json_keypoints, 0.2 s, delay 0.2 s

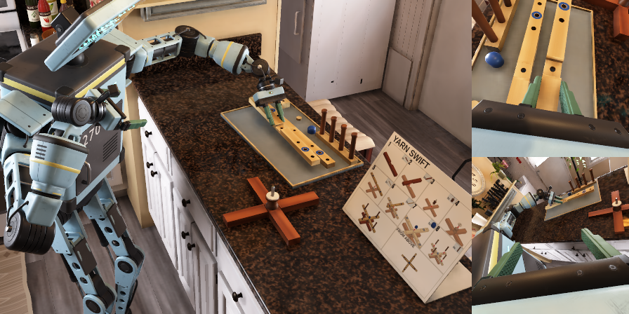R 281 -114 410, 18 90 -40, 86 -35 -38, 110. L 510 514 67, 51 -46 -73, -67 -74 -1, 34. Base. Camera 1058 -1260 1209, -30 76 -58, 93 38 1
{"right": {"points": [259.5, -222.0, 458.8, 225.7, -91.9, 435.3, 336.9, -136.9, 385.3]}, "left": {"points": [449.4, 568.8, 154.5, 492.5, 494.2, 66.8, 528.5, 533.9, 67.1]}, "base": [0.0, 0.0, 0.000]}

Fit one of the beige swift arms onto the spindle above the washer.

{"right": {"points": [259.7, -222.3, 458.5, 225.8, -92.2, 435.0, 337.0, -137.3, 384.9]}, "left": {"points": [446.9, 485.5, 177.0, 515.0, 437.8, 89.9, 524.7, 455.2, 90.2]}}
